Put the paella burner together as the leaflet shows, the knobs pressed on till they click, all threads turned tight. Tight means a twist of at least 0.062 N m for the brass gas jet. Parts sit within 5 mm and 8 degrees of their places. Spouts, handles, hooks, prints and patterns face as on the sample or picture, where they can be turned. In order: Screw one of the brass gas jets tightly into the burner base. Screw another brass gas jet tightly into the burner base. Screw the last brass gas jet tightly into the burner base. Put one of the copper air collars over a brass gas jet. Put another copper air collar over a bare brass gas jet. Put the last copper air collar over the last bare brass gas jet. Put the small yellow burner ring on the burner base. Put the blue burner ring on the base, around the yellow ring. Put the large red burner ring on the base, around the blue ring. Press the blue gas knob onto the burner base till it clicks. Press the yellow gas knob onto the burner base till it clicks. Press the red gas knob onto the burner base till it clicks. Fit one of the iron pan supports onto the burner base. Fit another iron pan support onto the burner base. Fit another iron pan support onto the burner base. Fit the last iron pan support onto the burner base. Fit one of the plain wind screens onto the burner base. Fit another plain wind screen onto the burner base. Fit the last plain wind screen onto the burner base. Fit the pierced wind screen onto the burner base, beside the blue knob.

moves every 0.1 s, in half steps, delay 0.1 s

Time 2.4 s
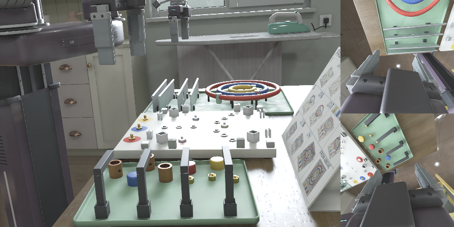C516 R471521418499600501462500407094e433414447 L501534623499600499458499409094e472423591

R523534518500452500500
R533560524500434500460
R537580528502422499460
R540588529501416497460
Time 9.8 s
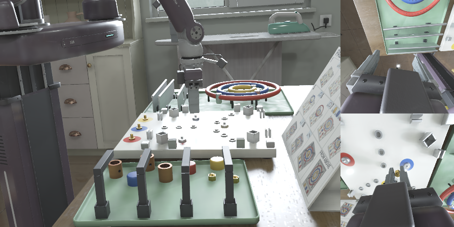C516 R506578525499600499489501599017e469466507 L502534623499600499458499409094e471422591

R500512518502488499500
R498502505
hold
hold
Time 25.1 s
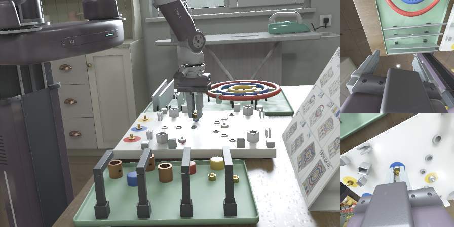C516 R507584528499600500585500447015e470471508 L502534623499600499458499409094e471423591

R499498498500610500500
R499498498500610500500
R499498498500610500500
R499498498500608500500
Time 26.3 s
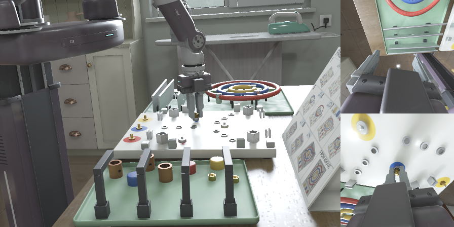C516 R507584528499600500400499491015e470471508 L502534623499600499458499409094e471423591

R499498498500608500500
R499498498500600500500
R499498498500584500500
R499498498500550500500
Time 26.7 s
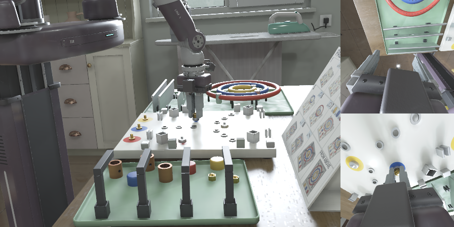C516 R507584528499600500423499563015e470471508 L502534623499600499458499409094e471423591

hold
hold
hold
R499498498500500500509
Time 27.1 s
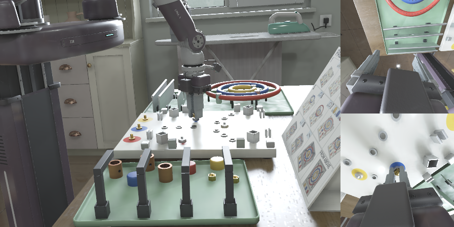C516 R507584528499600500432500574015e470471508 L502534623499600499458499409094e471423591

hold
hold
hold
R496498500500486500500
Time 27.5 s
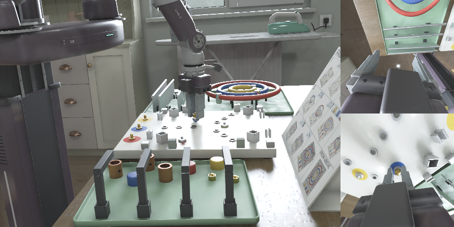C516 R507584528499600500432499574024e470471508 L502534623499600499458499409094e471423591

R497498499500462500500
R497498499500434500500
R497500499500410500500
R497500499500394500500
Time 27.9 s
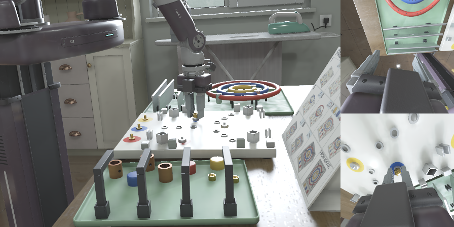C516 R507584528499600500406499535024e470472508 L502534623499600499458499409094e471423591

R499498498500392500500
R499498498500390500500
R497498499500390500500
R497498499500392500500
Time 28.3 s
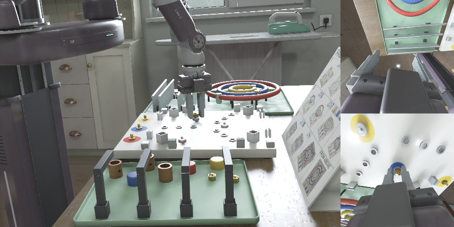C516 R507584528499600499411499455024e470472508 L502534623499600499458499409094e471423591

R497498499500392500500
R497498499501390502500
R497498499501390502500
R499498498500392500500
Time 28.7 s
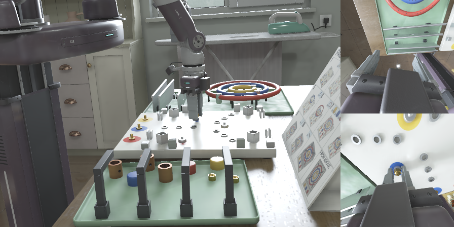C516 R507584528499600500473499404024e470472508 L502534623499600499458499409094e471423591

R499498498500390500500
R497498499500392500500
R497498499502392499500
R497498499500392500500
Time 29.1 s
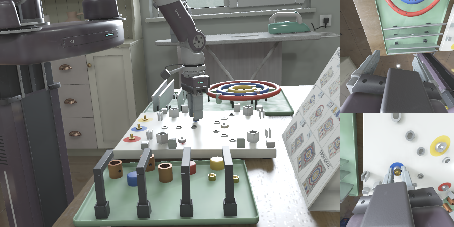C516 R507584528499600500552500415024e470472508 L502534623499600499458499409094e471423591

R497498499500390500500
R497498499500390500500
R499498498500390500500
R499498498500400500500
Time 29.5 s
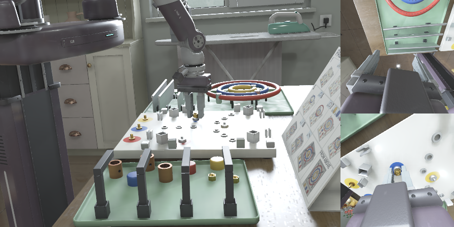C516 R507584528499600500598501482024e470472508 L502534623499600499458499409094e471423591

R497498499500424500500
R497498499502450499500
R497498499502476499500
hold
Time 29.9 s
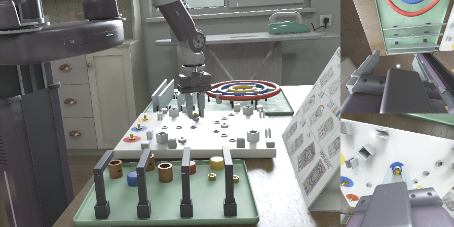C516 R507584528499600500597501522024e470471508 L502534623499600499458499409094e471423591

hold
R499500498500502500489
hold
R497498499
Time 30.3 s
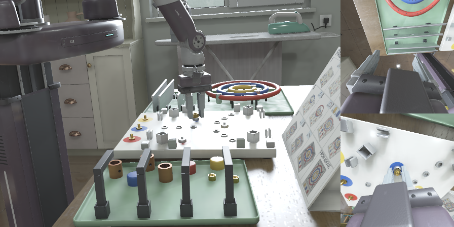C516 R507584528499600500598501522016e470472508 L502534623499600499458499409094e471423591

hold
R497498499500508500500
R497498499500544500500
R497498499498582501500
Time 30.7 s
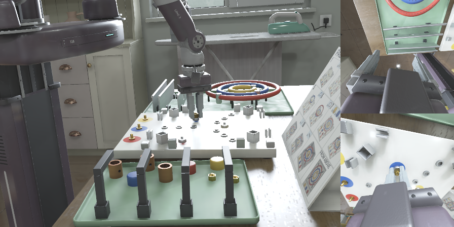C516 R507584528499600500600501508015e470471508 L502534623499600499458499409094e471423591

R497498499498602501500
R497498499500608500500
R499498498500610500500
R500498500500610500500
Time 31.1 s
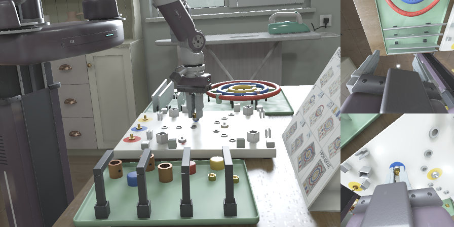C516 R507584528499600499576500435016e470472508 L502534623499600499458499409094e471423591

R500498500500610500500
R500500500500612500500
R500500500499610498500
R500500500499610498500
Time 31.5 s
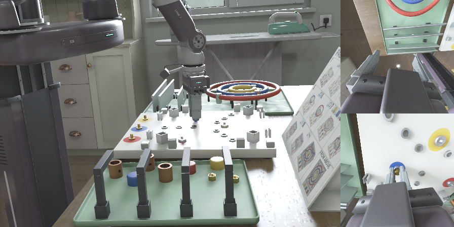C516 R507584528498600499503499400016e470472508 L501534623499600499458499409094e471423591

R501500497501610497500e505496502 Le501504502
R501500497499608498500
R501500497500608500500
R501500497499608498500
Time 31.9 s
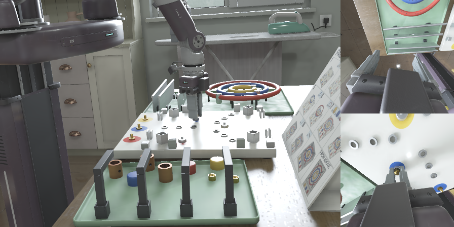C516 R507584529498600500428499430016e470471508 L501534623499600499458499409094e471423591

R501500497499610498500
R500500496499608498500
R500500496500606500500
R498500496498596501500
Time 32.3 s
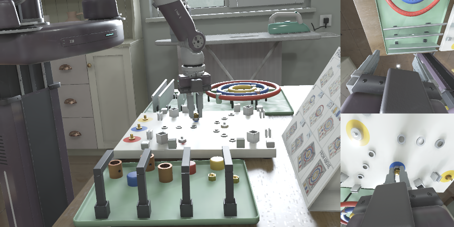C516 R507584529499600501400499505016e470471508 L501534623499600499458499409094e471423591

R498500496498560501500
hold
hold
R497500495500500500500
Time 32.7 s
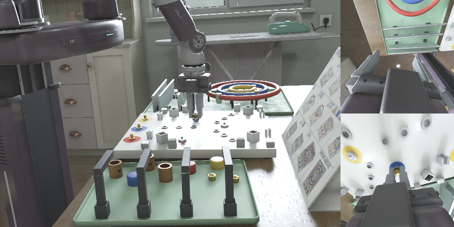C516 R507584529499600500405499531015e470471508 L502534623499600499458499409094e471423591

hold
hold
R497500495498500501509
hold
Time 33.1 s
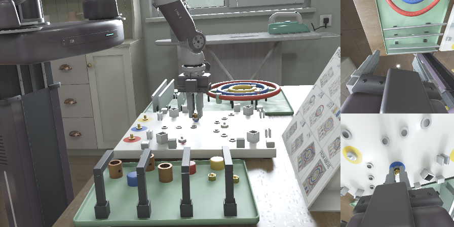C516 R507584529499600500405499532021e470471508 L502534623499600499458499409094e471423591

R498500496
hold
R498498501500492500500
R497498499500464500500
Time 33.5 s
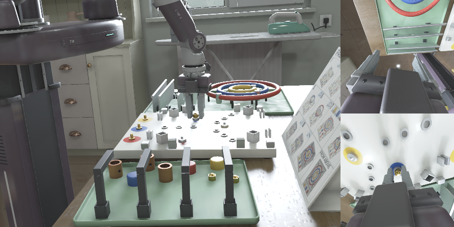C516 R507584528498600500405499530024e470472508 L502534623499600499458499409094e471423591

R497498499500432500500
R497498499502408499500
R497498499502398499500
R499498498500402500500
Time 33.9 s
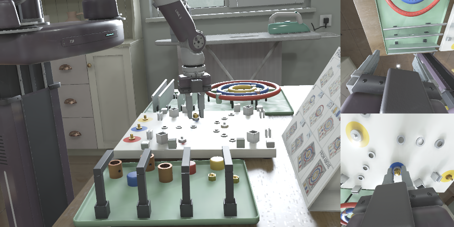C516 R507584528499600500405499467024e470471508 L502534623499600499458499409094e471423591

R499498498500416500500
R497498499500450500500
hold
R497498499500498500500
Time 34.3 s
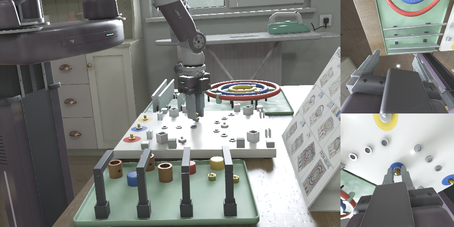C516 R507584528499600500425499433024e470472508 L502534623499600499458499409094e471423591

R497498499500500500489
hold
hold
hold
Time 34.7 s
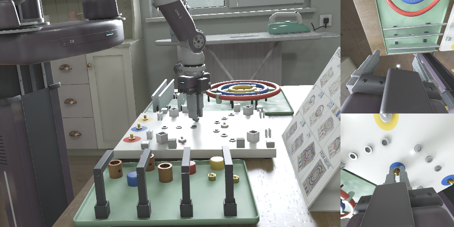C516 R507584528499600500426499433015e470471508 L502534623499600499458499409094e471423591

R497500499500506500500
R497500499500530500500
R497500499500554500500
R497500499500566500500
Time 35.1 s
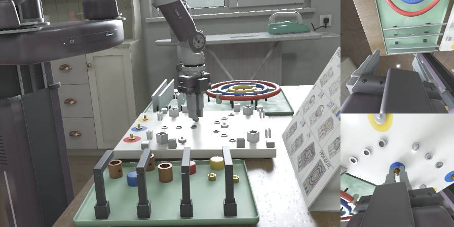C516 R507584528499600500413499450015e470471508 L502534623499600499458499409094e471423591

R499500498500566500500
R499500498500540500500
hold
hold
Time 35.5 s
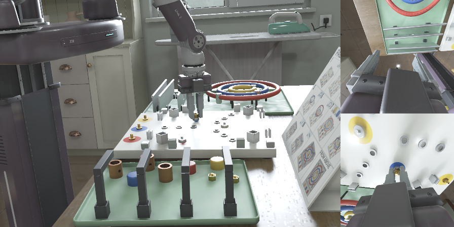C516 R507584528499600500402499479016e470472508 L501534623499600499458499409094e471423591

R497500499500502500518
hold
hold
hold
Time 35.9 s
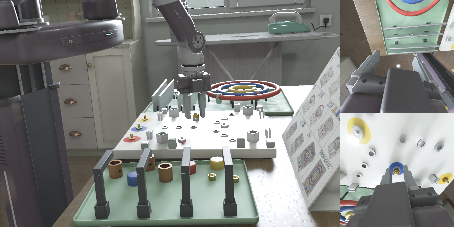C516 R507584528498600500402498480034e470472508 L501534623499600499458499409094e471423591

R499494498
R498480496499498498500
R499464489499492498500
R502452465500470500500
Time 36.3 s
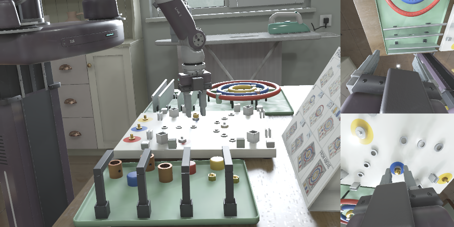C516 R507581527499600499403499477034e470468508 L502534623499600499458499409094e471423591

R508448437500446500500
R513466412500426500500
R513486394500412500489
R514500389498408501500
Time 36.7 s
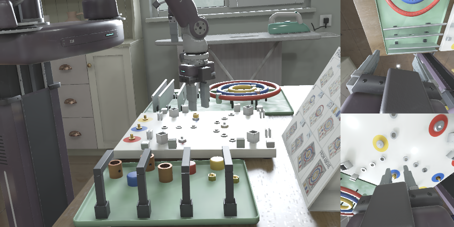C516 R510573510500600500427500432029e472459496 L502534623499600499458499409094e471423591

R514506387498406501500
R514508389498406501500
R514508389499406498500
R514508389499408498500
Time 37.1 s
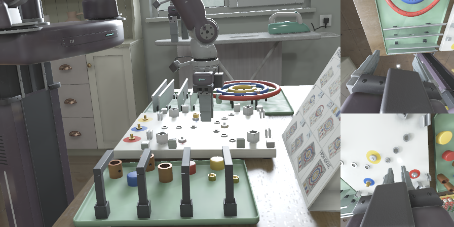C516 R514575486499600501489501401023e475460481 L502534623499600499458499409094e471423591

R514508389497408499500
R515508391497408499500
R516508388499406498500
R513508390499406498500
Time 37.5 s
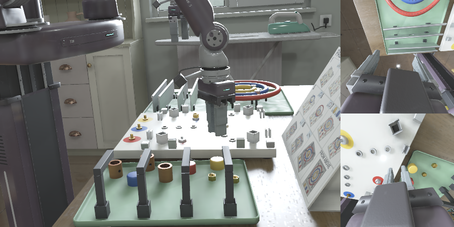C516 R517577463499600501556501417023e477464465 L502534623499600499458499409094e471423591

R513508390497406499500
R514512396497412499500
R512516406497420499500
R509520430499444498500
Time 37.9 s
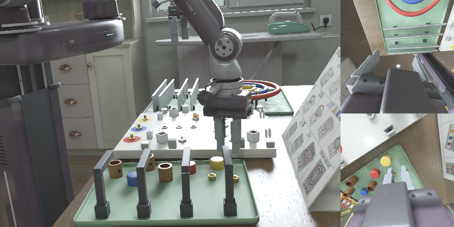C516 R521580441499600501595501470023e476471452 L502534623499600499458499409094e471423591

R505520457499466498500
R502514481497484499500
hold
R498498501499500498500
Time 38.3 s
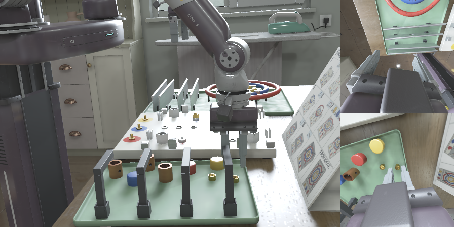C516 R522583435499600500599501485023e476476449 L502534623499600499458499409094e471423591

R497498499
hold
R499500498
R498508501
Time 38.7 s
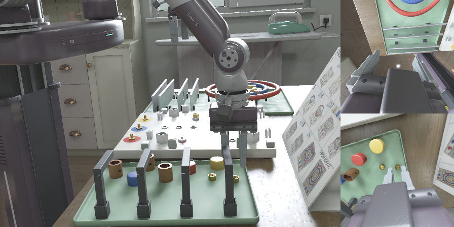C516 R522584435500600500599500485023e476476449 L502534623499600499458499409094e471423591

R498518501
R498526501
R497530499
R497528499
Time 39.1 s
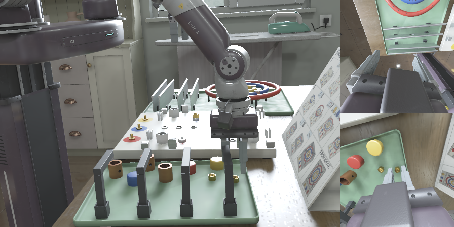C516 R522589435499600500599501485023e476481449 L502534623499600499458499409094e471423591

R499524498
R497512499
hold
hold
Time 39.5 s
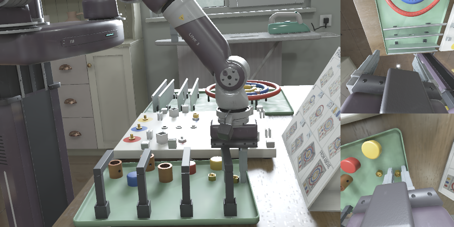C516 R522592435500600500599500485023e476484449 L502534623499600499458499409094e471423591

hold
R500498500500500500488
hold
R497498499
hold
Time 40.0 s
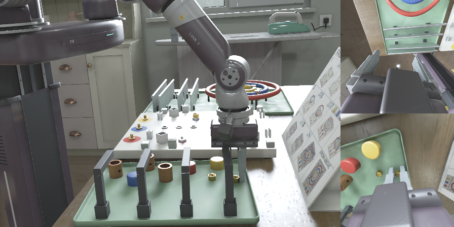C516 R522592435500600500599501485017e476484449 L502534623499600499458499409094e471423591

hold
hold
R498484501500498500500
R498466505500496500500
R500450522500486500500
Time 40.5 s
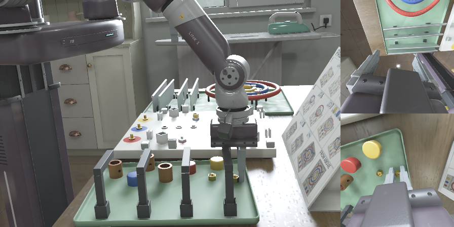C516 R522590435500600500599500486017e476481449 L502534623499600499458499409094e471423591

R500440543500472500500
R501446567501454502500
R501462585501442502500
R502476596500434500500
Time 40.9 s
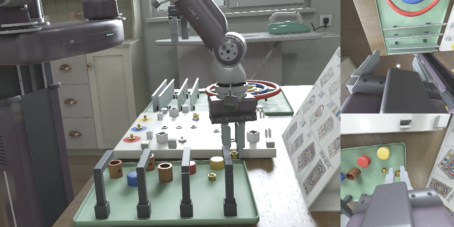C516 R522579447499600500599501512017e477469458 L502534623499600499458499409094e471423591

R502486600502432499500
R503492602503432501500
R505494601501432502500
R505494601500430500500
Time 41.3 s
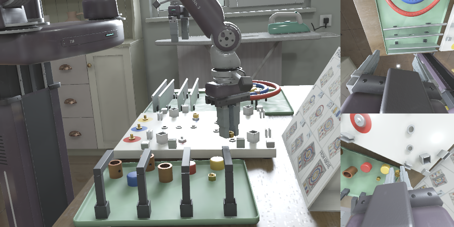C516 R523577469499600500580501559017e478467472 L502534623499600499458499409094e471423591

R502494600502432499500
R502496600502432499500
R502498600502432499500
R503504593502438499500
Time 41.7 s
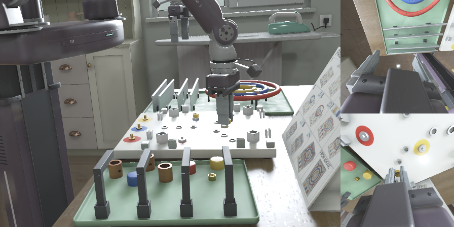C516 R524576490499600500540501592017e477468485 L502534623499600499458499409094e471423591

R503512580500446500500
R502520555500462500500
R500522530502478499500
R498512510
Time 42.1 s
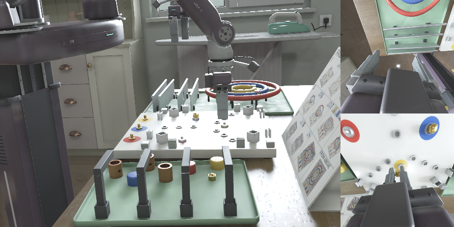C516 R525579506499600499506501600017e477474493 L502534623499600499458499409094e471423591

R496502502502498499500
R497498499
hold
hold
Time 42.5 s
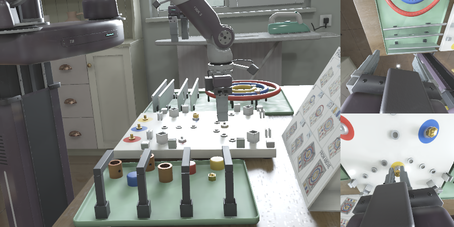C516 R525580506499600500503500600017e477475493 L502534623499600499458499409094e471423591

R498504501
R498510501
R498510501500500500500
R498510501500508500500
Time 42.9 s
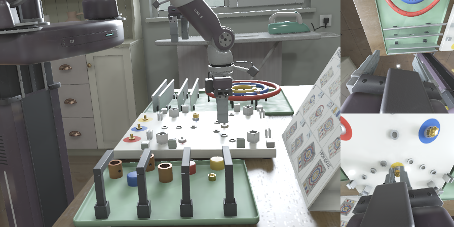C516 R525582507499600500503500600017e477477493 L502534623499600499458499409094e471423591

R498506501500542500500
R497506504500578500500
R500502504500598500500
R502502504500608500500
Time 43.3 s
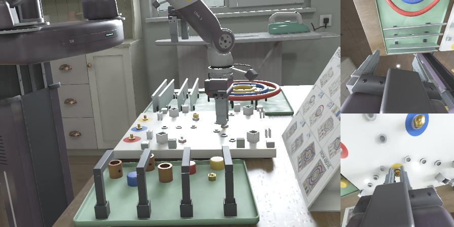C516 R525583507499600500551501586017e477478493 L502534623499600499458499409094e471423591

R502502504500610500500
R504502503500610500500
R503502501500610500500
R504502500500612500500
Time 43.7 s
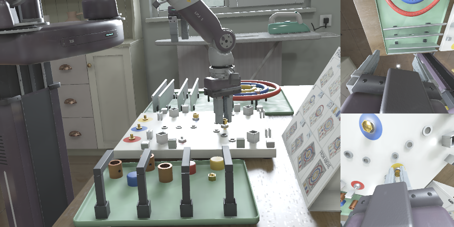C516 R526583508499600500598501520017e477479494 L502534623499600499458499409094e471423591

R504502498500610500500
R504502498500610500500
R503502496500610500500
R503502496500612500500
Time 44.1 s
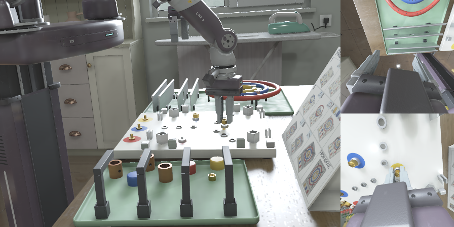C516 R527583508499600500581501442017e477480493 L502534623499600499458499409094e471423591

R502502495500610500500
R500502496500610500500
R499502494500610500500
R499502494500610500500
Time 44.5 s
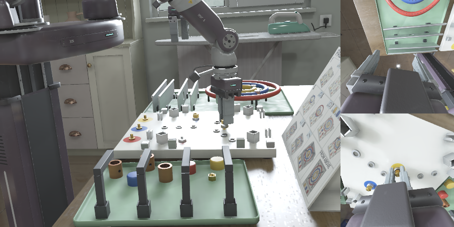C516 R528583507499600500512500401017e477480493 L502534623499600499458499409094e471423591

R497502495500610500500
R497502495500612500500
R495502496500610500500
R494502497500610500500
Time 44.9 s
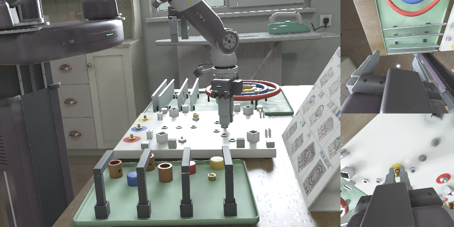C516 R527583506499600500435499424017e477480492 L501534623499600499458499409094e471423591

R494502497500610500500
R492502497500610500500
R493502499500610500500e504494503 Le501502502
R493502499500610500500
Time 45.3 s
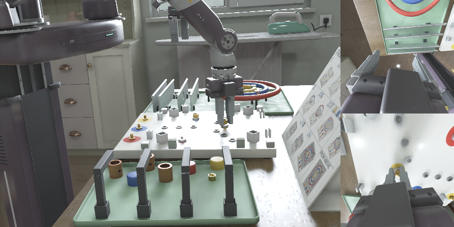C516 R526583505499600500400499497017e478478492 L502534623499600499458499409094e471423591

R494502501500610500500
R494502501500610500500
R495502503500606500500
R495502503500594500500
